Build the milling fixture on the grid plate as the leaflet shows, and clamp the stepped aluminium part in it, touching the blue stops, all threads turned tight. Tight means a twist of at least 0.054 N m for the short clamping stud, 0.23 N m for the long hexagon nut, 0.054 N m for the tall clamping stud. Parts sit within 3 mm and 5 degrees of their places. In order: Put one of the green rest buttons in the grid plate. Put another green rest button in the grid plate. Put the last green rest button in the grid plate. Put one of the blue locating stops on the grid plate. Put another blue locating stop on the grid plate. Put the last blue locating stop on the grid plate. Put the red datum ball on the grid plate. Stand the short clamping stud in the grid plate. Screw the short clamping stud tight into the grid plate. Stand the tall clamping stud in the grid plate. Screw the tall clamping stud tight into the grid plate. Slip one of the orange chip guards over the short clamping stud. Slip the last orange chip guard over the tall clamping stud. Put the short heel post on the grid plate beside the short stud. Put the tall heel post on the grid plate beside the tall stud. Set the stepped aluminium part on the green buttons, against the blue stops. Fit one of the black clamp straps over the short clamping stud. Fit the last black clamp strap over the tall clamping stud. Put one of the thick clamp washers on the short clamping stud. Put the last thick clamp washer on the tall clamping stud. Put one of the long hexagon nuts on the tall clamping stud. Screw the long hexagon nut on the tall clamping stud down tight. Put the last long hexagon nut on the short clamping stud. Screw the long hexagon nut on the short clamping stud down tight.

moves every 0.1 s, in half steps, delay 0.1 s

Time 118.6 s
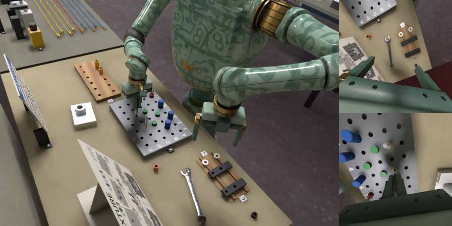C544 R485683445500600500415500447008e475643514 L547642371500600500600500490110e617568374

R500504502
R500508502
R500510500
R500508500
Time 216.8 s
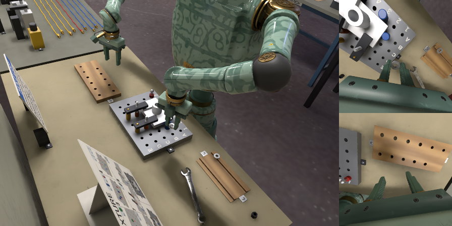C544 R451670505500600500415500553055e456611578 L514671414501600500579499439024e562580379

L403494556500556502500
L422508547500532502500
L447522531
L477528515
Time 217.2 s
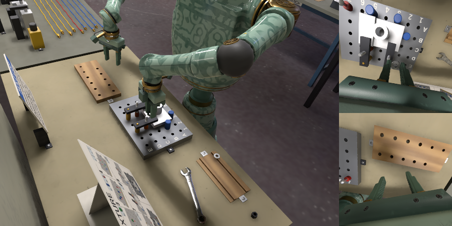C544 R450670506500600500415500553055e456611578 L495671426501600500555500416024e546582389

L495526503
L502516498500500500500
L502506500
hold
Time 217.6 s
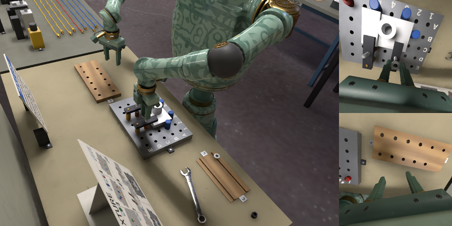C544 R451670505500600500415500553055e456611578 L493676427500600500555500416024e545585391

hold
hold
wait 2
L502500502
L505500505
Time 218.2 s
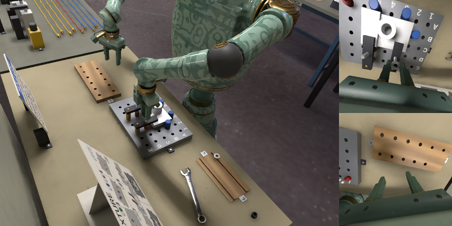C544 R451670506500600500415500553055e456611578 L494676427500600500555500416024e545585391

L505500505
L505500503
hold
L502500502
